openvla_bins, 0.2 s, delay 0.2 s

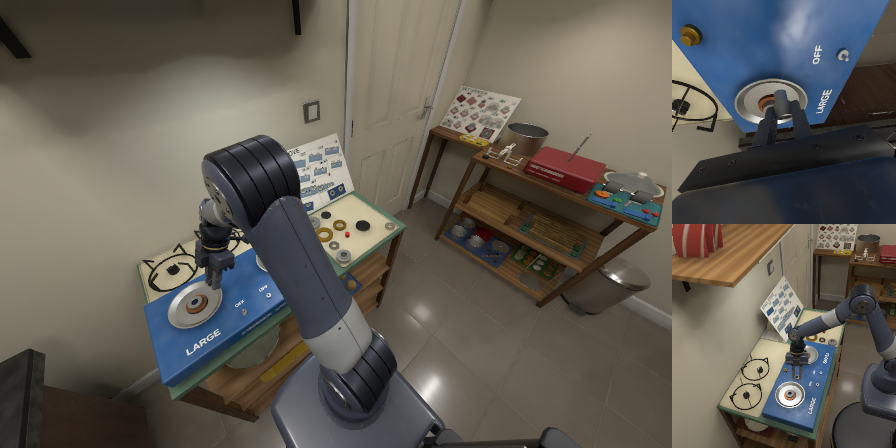R -357 169 650, -26 88 39, 81 42 -41, 22. Base. Camera 729, 0 -71 -71

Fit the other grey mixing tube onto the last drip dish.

116 136 128 114 120 132 26 128 128 128
